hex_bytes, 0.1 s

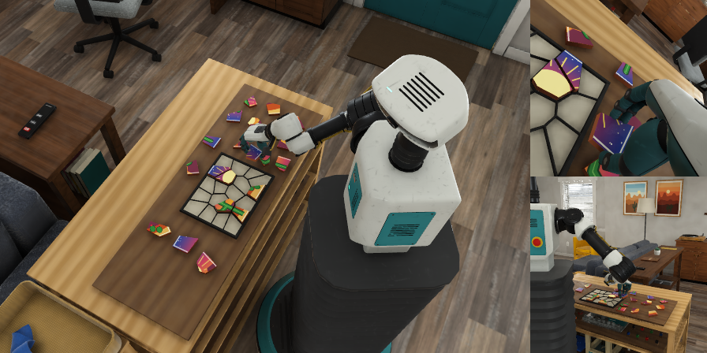R -16 1348 966, -4 100 1, -89 -4 46, 43, tips 16 15 124, 24 71 125, 6 74 126, -10 43 55, -22 42 51. Base. Camera 1428, 1 84 54, 100 -2 0

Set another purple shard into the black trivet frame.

86E8B98087F281D6D6B59800800800800800800800800800800800800800800800800800800
